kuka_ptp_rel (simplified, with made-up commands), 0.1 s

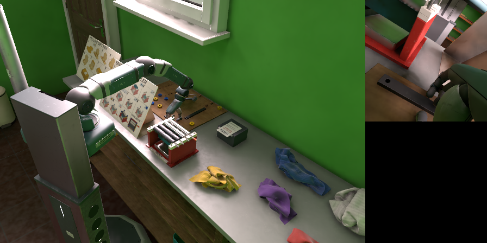R joints 13 77 53 87 -164, 551 -142 864, -8 -16 -98, -90 45 0, 16, tips 17 25 106, 17 69 108, 6 44 74. Torso joints 748. Base. Camera -620 -854 1890, 70 39 -59, 50 -86 2

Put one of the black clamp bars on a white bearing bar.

GRIP(8.7)
